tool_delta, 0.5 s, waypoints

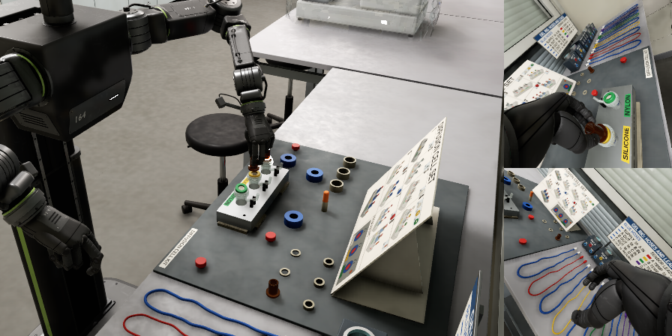R -273 576 598, 0 100 0, 99 0 -16, 42, tips 13 12 105, 20 66 105, 5 67 105, -8 33 55, -18 33 50. L 24 674 1095, -1 100 0, -35 0 94, 14, tips 13 -25 104, 20 -52 105, 6 -51 105, -9 -36 47, -18 -35 43. Base. Camera 1602, 1 54 84, 100 -3 0

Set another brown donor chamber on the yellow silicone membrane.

R500500500500500500501t500501500i500500500m500500500r500500499l500500500 L499498505500500500486t501486496i499506498m499508497r500500500l500500500 B500500500
